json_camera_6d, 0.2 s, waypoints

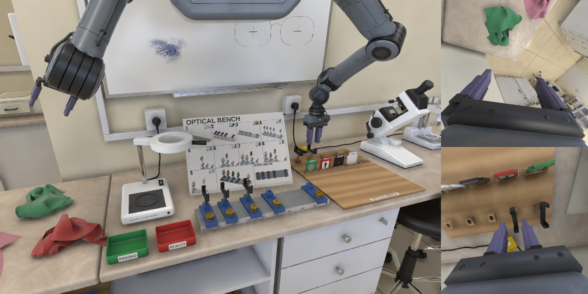R 428 -30 1222, 2 92 38, -95 13 -27, 32. L -579 -136 900, -55 80 25, -66 -23 -72, 94. Base. Camera 562, -2 -92 -39
{"right": {"position": [0.428, -0.030, 1.222], "rotation": [0.304, 0.359, -0.882, -0.953, 0.134, -0.274], "gripper": 0.032}, "left": {"position": [-0.579, -0.136, 0.900], "rotation": [0.519, 0.555, -0.650, -0.656, -0.229, -0.719], "gripper": 0.094}, "base": [0.000, 0.000, 0.000]}

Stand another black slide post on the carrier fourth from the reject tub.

{"right": {"position": [0.429, 0.000, 1.235], "rotation": [0.304, 0.359, -0.882, -0.953, 0.134, -0.274], "gripper": 0.032}, "left": {"position": [-0.579, -0.136, 0.900], "rotation": [0.519, 0.555, -0.650, -0.656, -0.229, -0.719], "gripper": 0.094}, "base": [0.000, 0.000, 0.000]}
